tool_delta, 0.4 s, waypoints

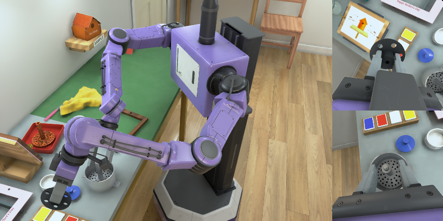R -228 794 677, -23 75 -62, -94 0 35, 50. L -292 695 487, -42 87 -27, -4 28 96, 29. Base. Camera 877, 1 63 78, 100 -1 0

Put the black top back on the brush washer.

R513507427500500500500 L492533487494490491471 B500500500
